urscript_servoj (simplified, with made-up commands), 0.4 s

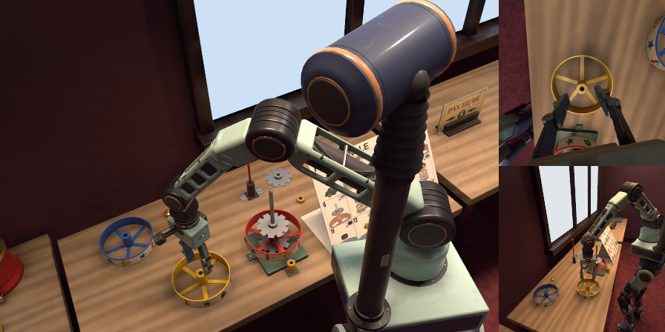R joints -75 50 -11 92 12 40 108, 237 499 98, 0 -1 -100, 76 65 0, 60. Torso joints 428. Base. Camera -551 376 1166, 73 -4 -68, -13 -99 -7
servoj([-1.3114, 0.8744, -0.1837, 1.6017, 0.2113, 0.6895, 1.8899])
rq_move(144)
set_torso([0.428])
set_base([0.000, 0.000, 0.0000])

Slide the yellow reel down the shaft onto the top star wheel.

servoj([-1.3075, 0.8852, -0.1804, 1.5988, 0.2147, 0.6796, 1.8878])
